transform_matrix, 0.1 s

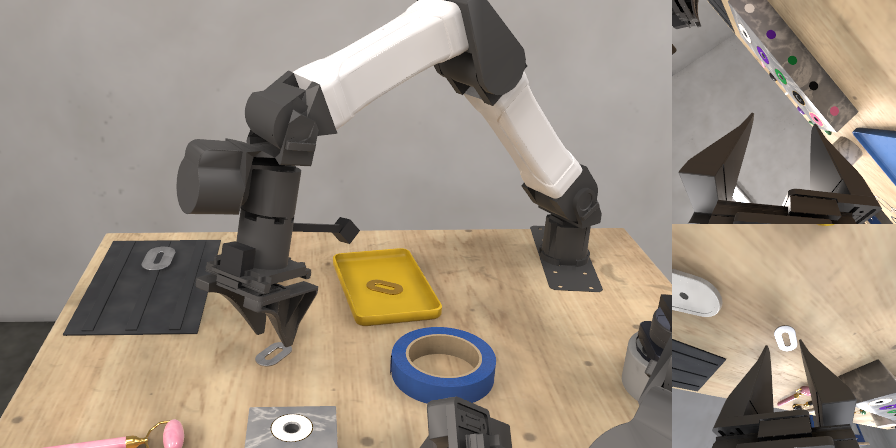R 432 -29 28, 13 22 -97, -86 50 -1, 39. L 276 334 118, 87 -25 -42, -9 76 -64, 75. Camera 296 692 504, 8 -90 -42, -100 -9 0
right matrix: -0.485 -0.864 0.135 0.432 -0.837 0.503 0.215 -0.029 -0.254 -0.008 -0.967 0.028; gripper: 0.039
left matrix: -0.482 -0.087 0.872 0.276 -0.596 0.762 -0.253 0.334 -0.642 -0.642 -0.419 0.118; gripper: 0.075

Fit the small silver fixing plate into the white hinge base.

right matrix: -0.484 -0.864 0.136 0.432 -0.837 0.503 0.215 -0.028 -0.254 -0.010 -0.967 0.027
left matrix: -0.482 -0.087 0.872 0.276 -0.596 0.762 -0.253 0.334 -0.642 -0.641 -0.419 0.118
